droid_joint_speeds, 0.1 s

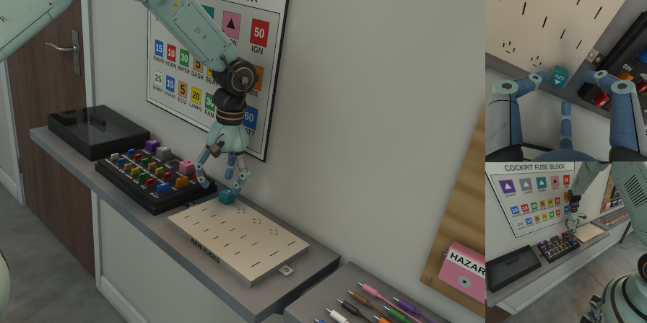R joints 29 37 90 5 47 -106, 471 -268 64, 0 0 -100, 27 96 0, 64, tips 0 -40 146, 35 20 146, -34 20 146. Torso joints 284. Base. Camera -297 -698 552, 80 40 -44, 49 -86 11

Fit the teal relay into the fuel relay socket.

[0.00, 0.08, 0.03, 0.01, -0.11, -0.01, 0.61, 0.000, 0.024, 0.000, -0.021, -0.010, 0.000, 0.021, -0.010, 0.000, 0.000, 0.000, 0.000, 0.00]
